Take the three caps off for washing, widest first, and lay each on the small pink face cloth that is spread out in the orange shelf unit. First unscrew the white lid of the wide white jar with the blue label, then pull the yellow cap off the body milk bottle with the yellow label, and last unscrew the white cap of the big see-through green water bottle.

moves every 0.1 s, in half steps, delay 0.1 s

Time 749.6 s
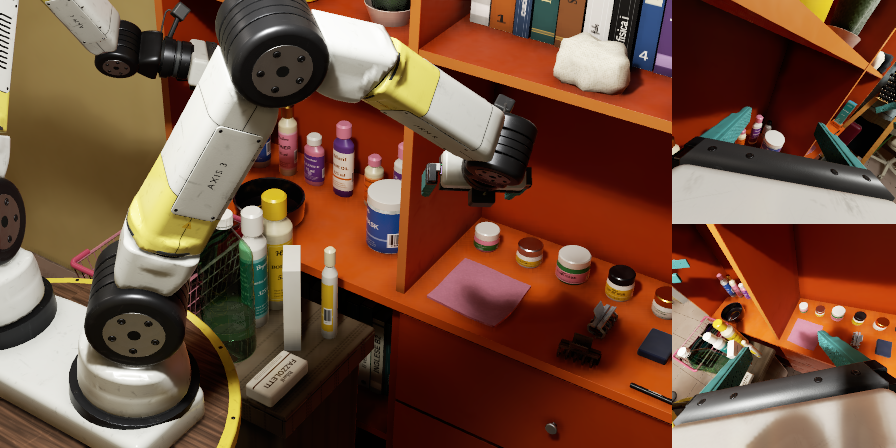C535 R549721594498571571600503500110e482626515 L479722681596525510513489401106e380637623

R496526522470510487500 L576574496505520507500
R493526519470510485500 L575574498505518507500
R491526519470510483500 L578572496507518507500
R487526516470510483500 L578574496507518507500
R484526512473510481500 L576574494507518507500
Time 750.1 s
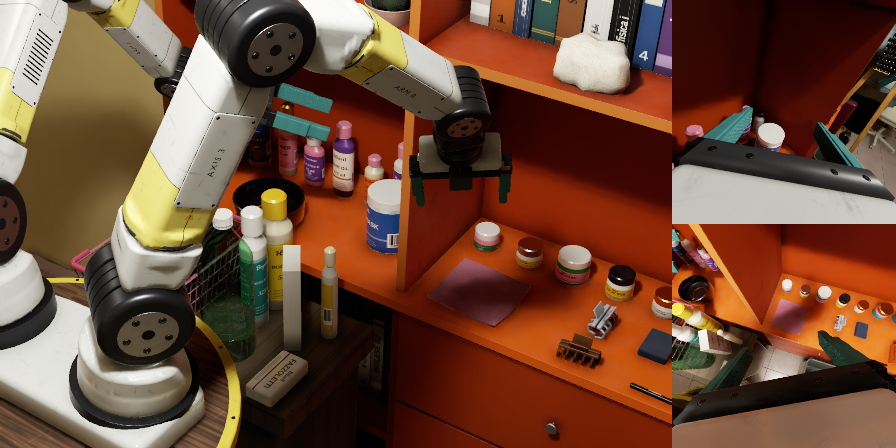C535 R548729601515587548599488492110e477624522 L501742680595531493495494400103e395655638

R485522508477508482500 L572570493507516507500
R483518503479508482500 L566562494507514505500
R486516502482506485500 L554552494505512505500
R488510500487504490500 L539538494506508503500
R492504497493504493500 L523520496
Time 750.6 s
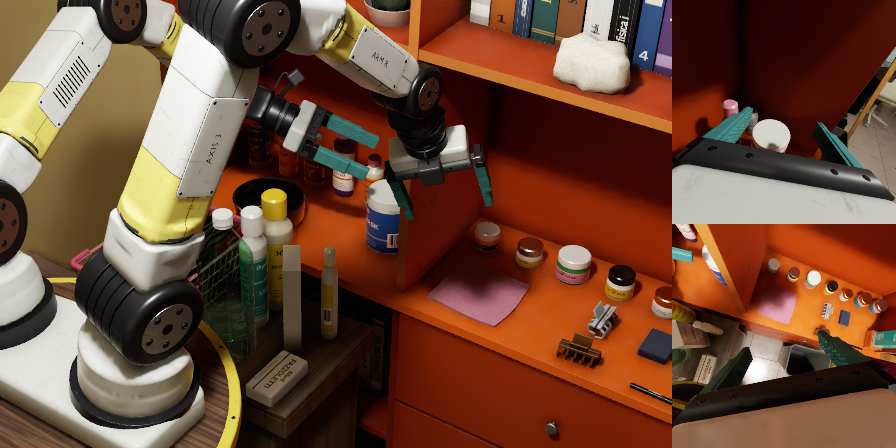C535 R544735603531591529595471490110e473623530 L519760679591537481480499402103e412673644

R496500497 L507506497502500500500
R498498498498500500500
hold
R498500500
hold
